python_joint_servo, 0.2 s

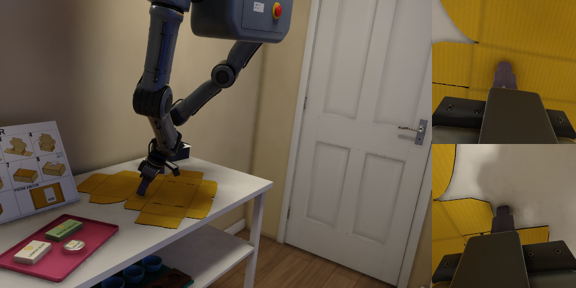R joints 27 -1 -28 26 -18 -49 7, 458 -139 12, 0 0 -100, 54 -84 0, 0. L joints 3 9 -63 65 28 -56 72, 315 93 19, 31 20 -93, 54 -84 0, 0. Torso joints 739. Base. Camera -756 1008 610, 60 -75 -26, -76 -64 9
right.servo_j([0.466, -0.014, -0.495, 0.461, -0.313, -0.861, 0.128])
right.gripper.move(0.000)
left.servo_j([0.045, 0.164, -1.097, 1.127, 0.482, -0.981, 1.261])
left.gripper.move(0.000)
torso.move(0.739)
base.move(0.000, 0.000, 0.000)

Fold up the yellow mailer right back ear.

right.servo_j([0.468, -0.019, -0.497, 0.451, -0.308, -0.854, 0.127])
left.servo_j([0.046, 0.161, -1.095, 1.115, 0.476, -0.971, 1.264])
torso.move(0.737)
